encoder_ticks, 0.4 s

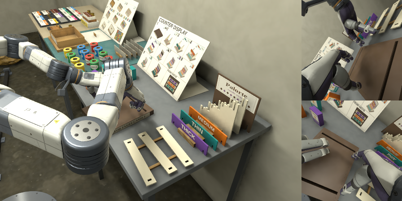R joints 54 77 -56 114 70 -74 57, 483 -358 80, -23 22 -95, 92 -27 -29, 96, tips 15 -12 123, 24 106 124, 7 106 126, -10 40 66, -21 39 60. L joints 72 2 -93 97 16 -57 54, 508 -228 79, 43 -16 -89, -50 78 -39, 76, tips 15 -1 124, 24 -92 125, 6 -92 125, -10 -40 66, -21 -39 59. Torso joints 651. Base. Camera -48 -876 664, 64 48 -59, 60 -80 0
2661,2920,1413,3345,2848,1204,2694,96,15,-12,123,24,106,124,7,106,126,-10,40,66,-21,39,60,2872,2067,994,3148,2228,1395,2664,76,15,-1,124,24,-92,125,6,-92,125,-10,-40,66,-21,-39,59,651,0,0,2048

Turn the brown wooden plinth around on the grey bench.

2758,2697,1387,3145,2724,1035,2755,96,15,-12,123,24,105,124,7,105,126,-10,40,66,-21,39,60,2781,2017,1002,3254,2124,1169,2725,76,15,-1,124,24,-93,125,6,-93,125,-10,-40,66,-21,-39,59,651,0,0,2048
